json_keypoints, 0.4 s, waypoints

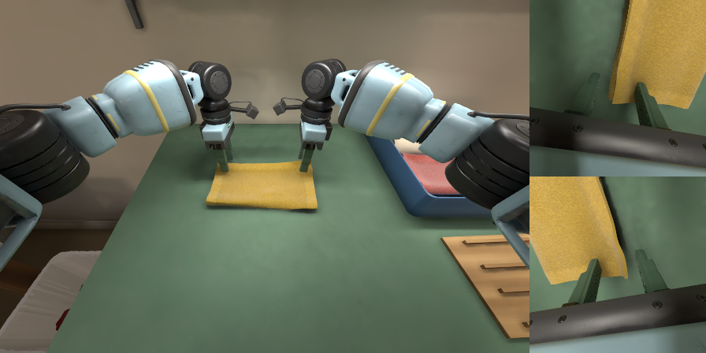R 615 -105 40, -13 8 -99, 99 -8 -13, 47. L 622 106 33, -15 -6 -99, -99 8 15, 47. Base. Head 0 48. Camera 222 0 413, 67 0 -74, 0 -100 0
{"right": {"points": [630.3, -114.7, 158.9, 582.0, -102.6, 44.8, 648.1, -108.3, 35.8]}, "left": {"points": [639.9, 112.2, 151.6, 588.8, 108.2, 38.0, 654.8, 103.0, 28.2]}, "base": [0.0, 0.0, 0.000], "head": [0.000, 0.837]}

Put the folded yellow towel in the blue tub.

{"right": {"points": [629.6, -114.5, 149.3, 581.3, -102.4, 35.1, 647.4, -108.1, 26.2]}, "left": {"points": [639.4, 112.3, 142.3, 588.4, 108.2, 28.8, 654.4, 103.0, 19.0]}}
